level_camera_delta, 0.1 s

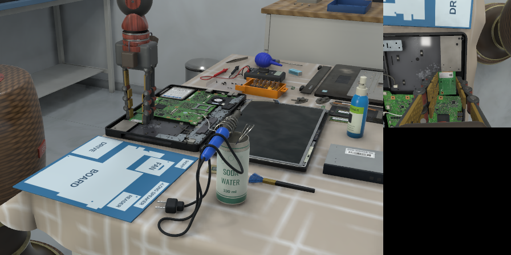R -129 427 1112, 0 100 0, -93 0 36, 37. Base. Camera 457, 0 39 92, 100 -1 0

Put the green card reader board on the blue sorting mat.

R501468489500500500497 B500500500
